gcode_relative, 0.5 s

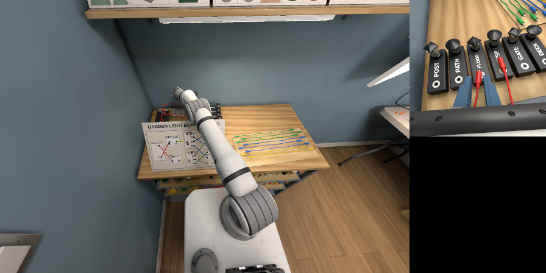R 731 93 82, -12 -76 -64, -99 16 -1, 19. Base. Camera -2 144 772, 59 -4 -80, -7 -100 0

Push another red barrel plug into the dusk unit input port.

G91 G1 X-2.3 Y-14.7 Z-22.7 A0.1 B0.1 C-0.7 S18.7
